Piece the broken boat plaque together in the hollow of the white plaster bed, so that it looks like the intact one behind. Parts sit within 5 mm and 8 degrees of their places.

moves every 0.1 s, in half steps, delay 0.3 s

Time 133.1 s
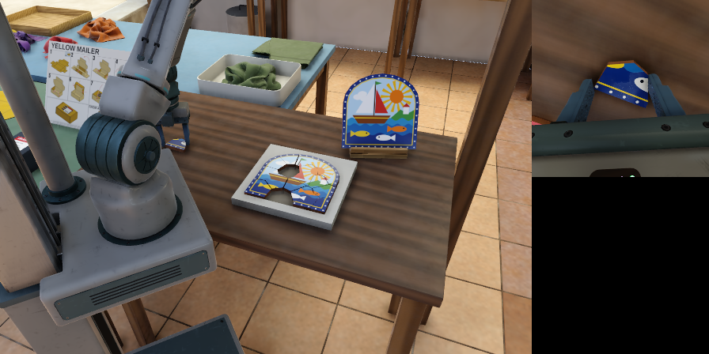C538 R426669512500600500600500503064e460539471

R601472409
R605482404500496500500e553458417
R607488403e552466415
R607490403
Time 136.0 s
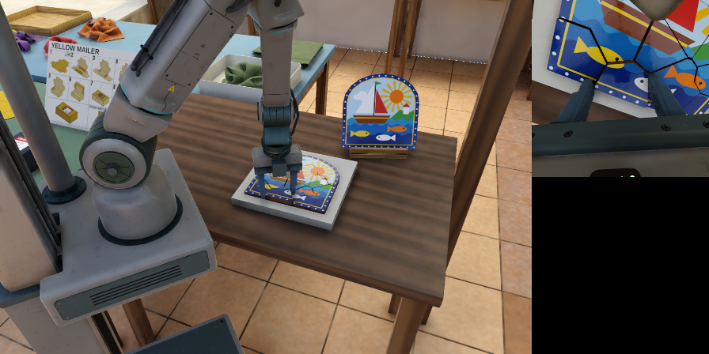C538 R503664444501600500599499511064e494525410

hold
hold
hold
R498484501
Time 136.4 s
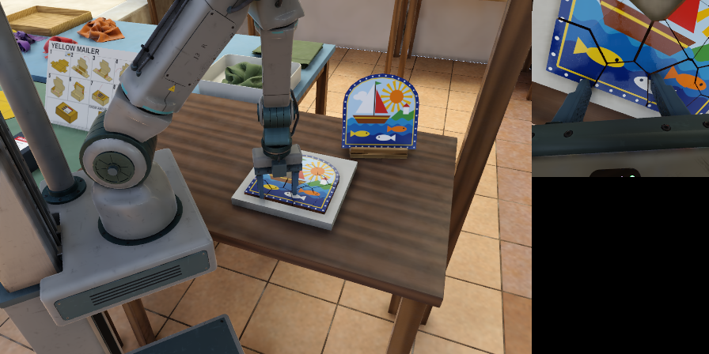C538 R503664444501600500599499511071e494525410

R489468506500500500503
R458460527
R423466551
R399478569
R388490570
R382500568e460494581
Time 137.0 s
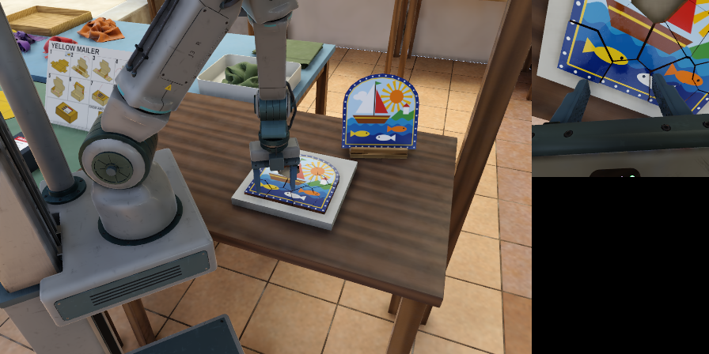C538 R497658447501600500599499510074e487520411

R381504567e458500582
R380506563e454502582
R379506559e446504581
R378506557501498502500e443508579
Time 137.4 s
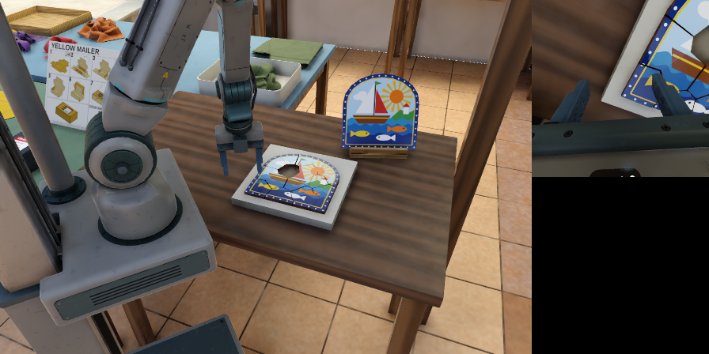C538 R474656462501600500599499511074e478518428

R377506553e441510575
R376506552
R375506550
R373506546
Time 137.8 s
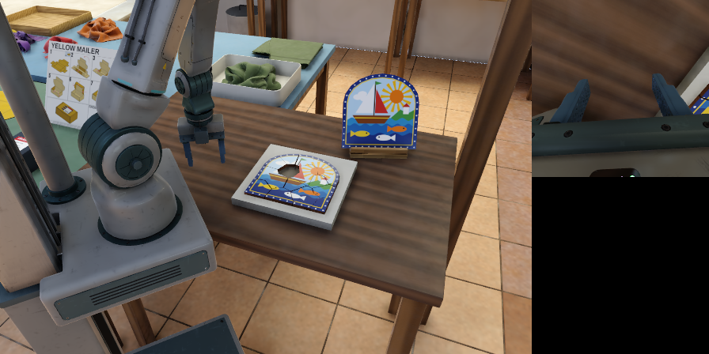C538 R450658474501600500599499511074e466519444

R372504545
R374506544
R377510542501498502500
R389516538
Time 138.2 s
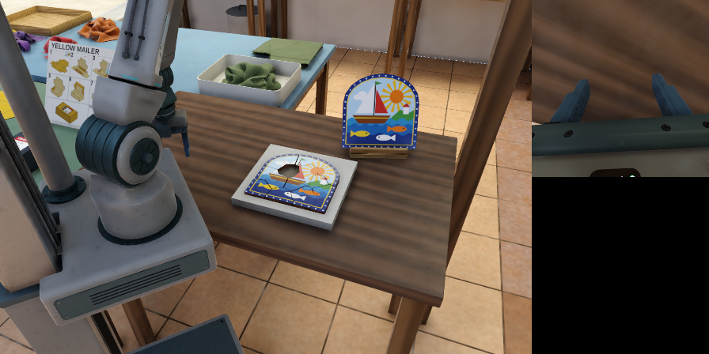C538 R427659482501600500599499511074e456522454

R407522530e451540547
R438528520
R467530511
R489520504
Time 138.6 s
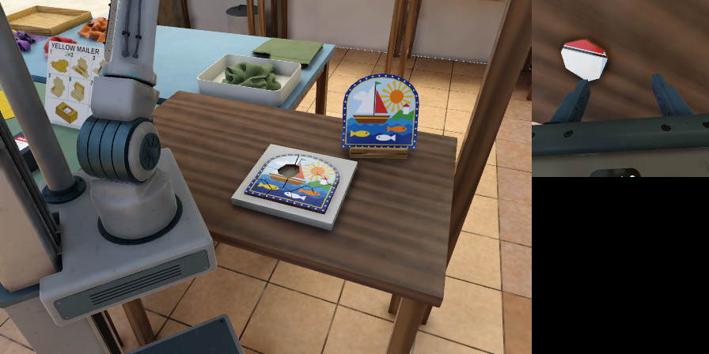C538 R402661491500600500599500512074e442528465

hold
R500500500
hold
hold
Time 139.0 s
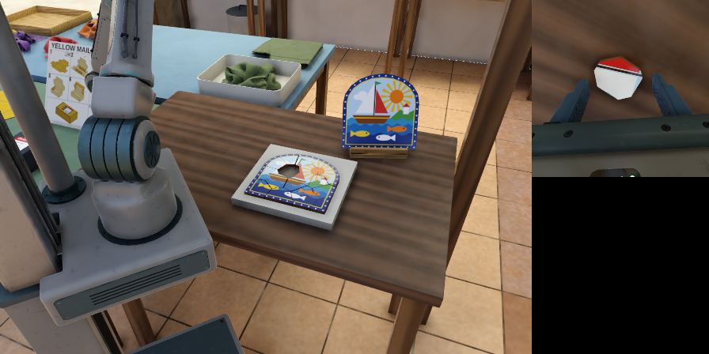C538 R393666494500600500599500512074e436534471

R500508500
R500516500
R500518500
R500512500500500500473
hold
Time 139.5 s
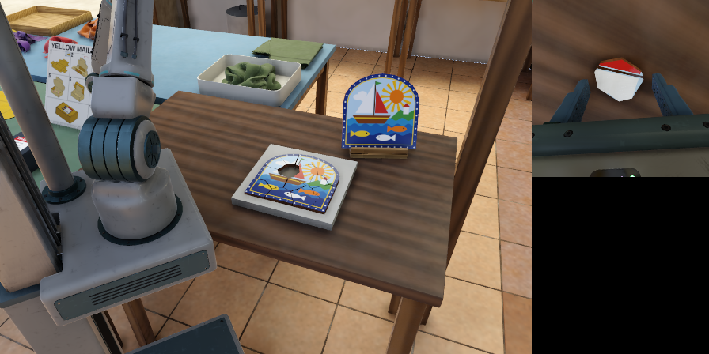C538 R393668494499600501599500512074e436535472

hold
hold
R502498499
R512480498500504500500
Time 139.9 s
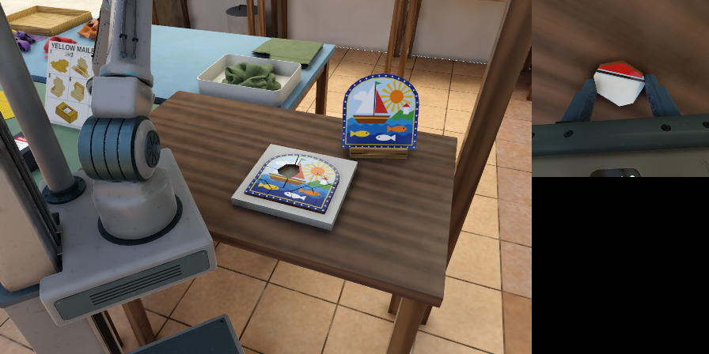C538 R393669494500600501599500512057e435536473

R530460493500512500500
R565452485500528500500
R598458479500542500500
R621470475500552500500
R626480472499556498500
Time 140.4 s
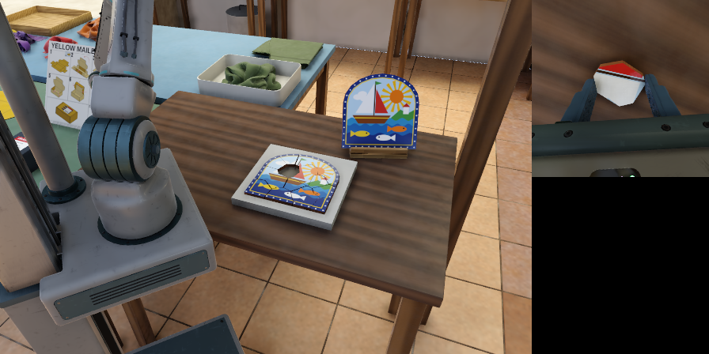C538 R397664493499600501600500507057e437533470

R628488471499556498500
R628490471500556500500
R628492471500556500500e562484450
R628494471500556500500e563488452
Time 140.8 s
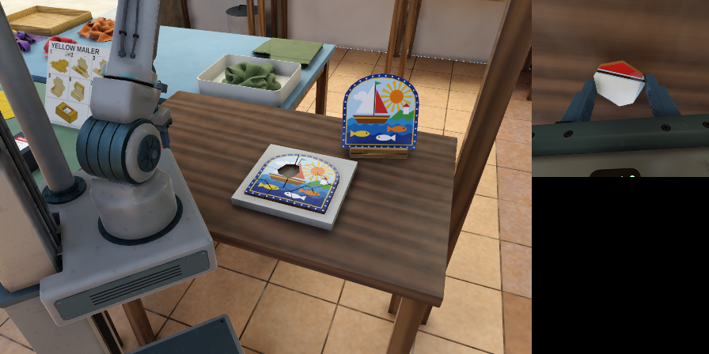C538 R424658487500600501594500466057e450522456

R629494473500556500500
R629494473500556500500
R629494473499556498500
R629494473499556498500
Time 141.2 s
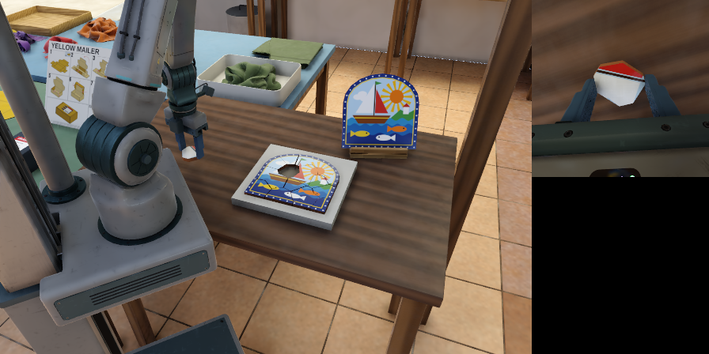C538 R451657482500600501574501432057e463519446

R627494474499556498500
R626494472500556500500
R626498472500556500500
R626500472500554500500
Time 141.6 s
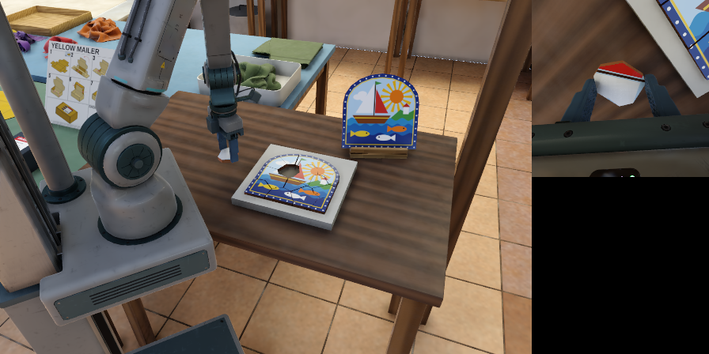C538 R477656476500600501542501409057e473519436

R612508476500548500500
R593514479499540498500e543524483
R563522486499528498500e535524497
R537526493499516498500
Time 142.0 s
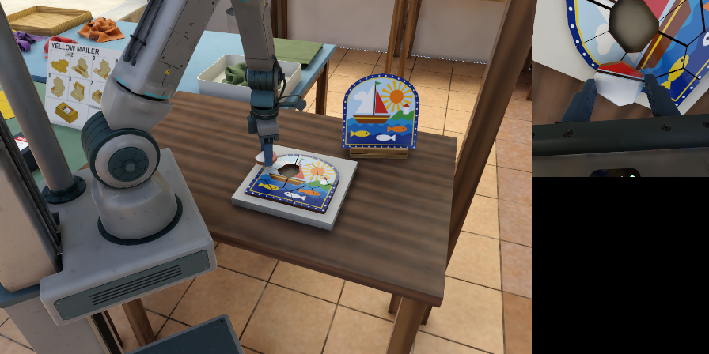C538 R502656471500600501505501400057e484522429

R514520497
hold
hold
hold
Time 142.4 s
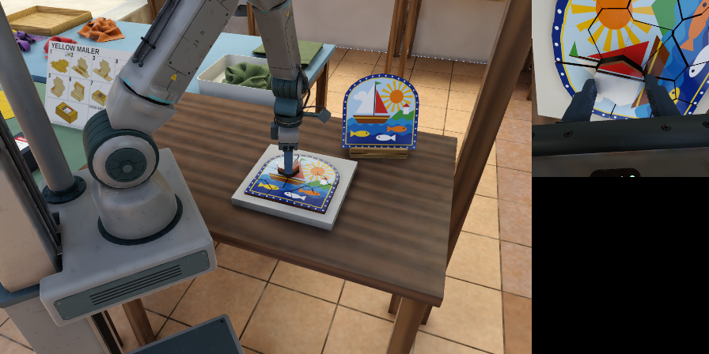C538 R511660469500600500491500400057e489526429

hold
R500502500502500499500
R499506498
R499510498
R500512500
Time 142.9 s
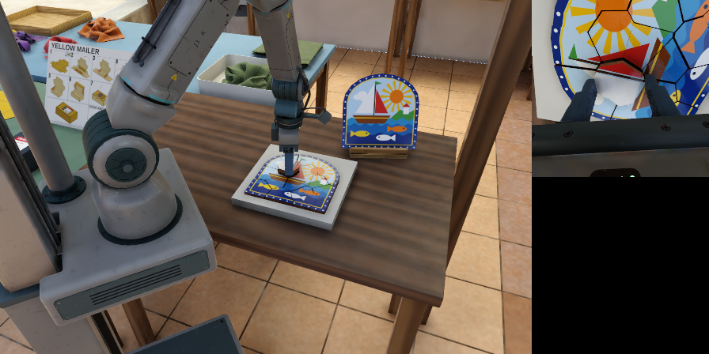C538 R511661469501600500491500400057e489526430

R500512500
R500510500
hold
hold
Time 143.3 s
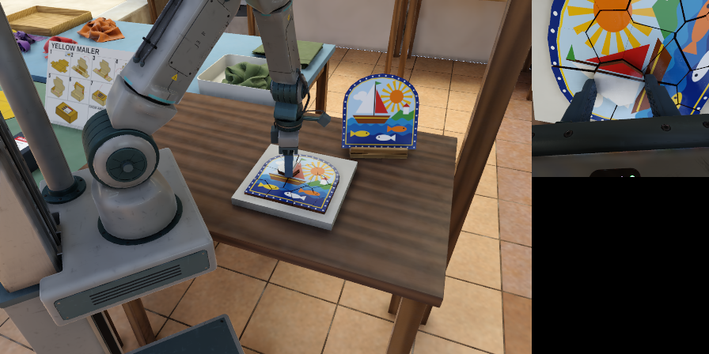C538 R511663469501600501491501400057e490528431

hold
R500500500500500500510
R500500500500500500507
hold
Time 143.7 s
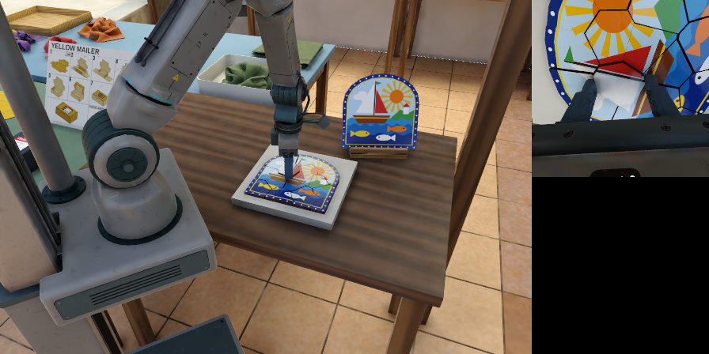C538 R511664469501600501491501400057e490528432

hold
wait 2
R499478498
R496454497500500500536
R488424491
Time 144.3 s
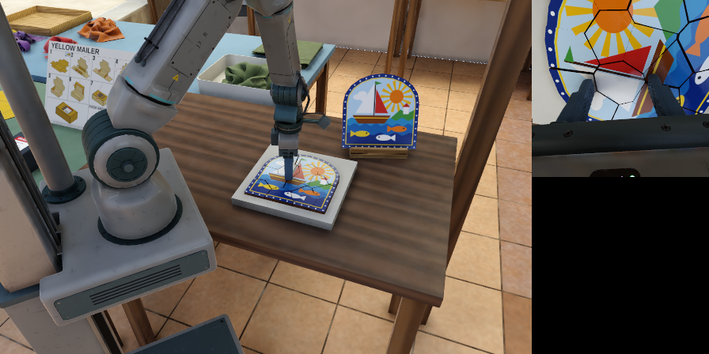C538 R511664469501600501491501400064e490528432

R477406487
R471394484
R470396482499502503500
R474416485
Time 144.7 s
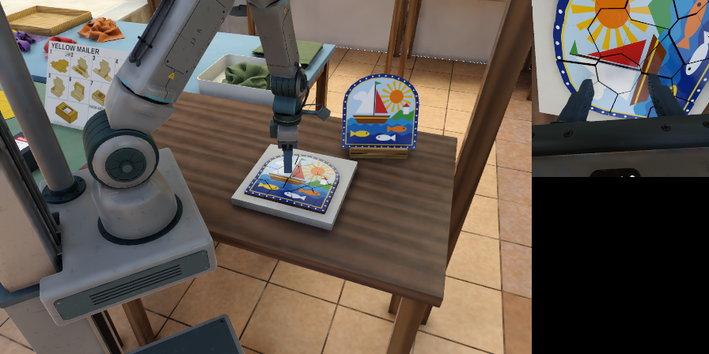C538 R509653467501600501491501400064e482519424

R481438490
R491468496
R496488497
hold
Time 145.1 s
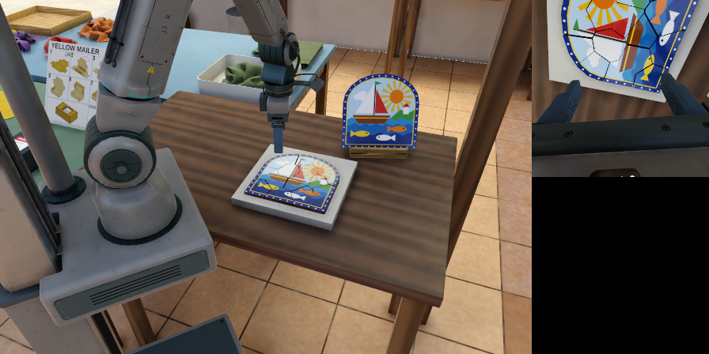C538 R503634464500600501491501400100e468510415

hold
R500500500
hold
hold
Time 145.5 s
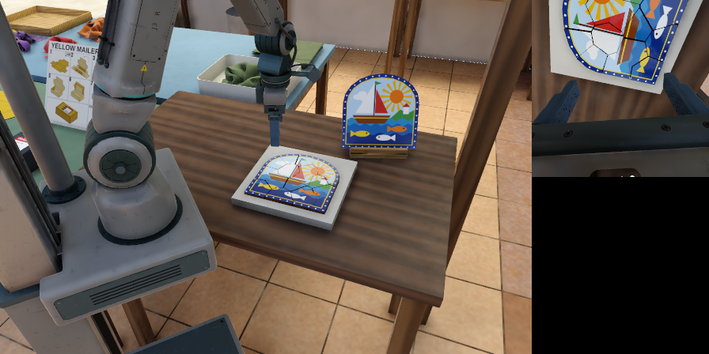C538 R503631464500600501491501400100e467509414

hold
hold
hold
hold
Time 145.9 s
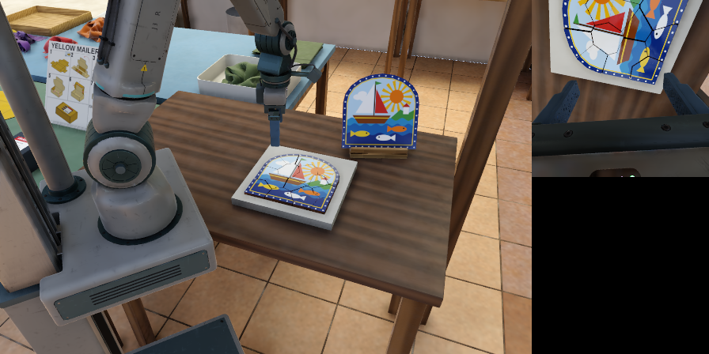C538 R503631464500600501491501400100e467509414

hold
hold
hold
hold
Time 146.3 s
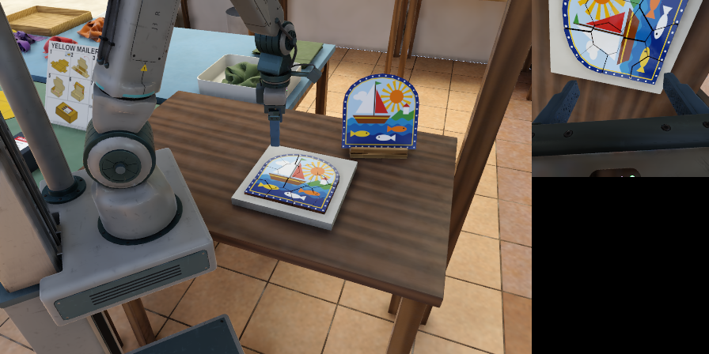C538 R503631464500600501491501400100e467509414

done
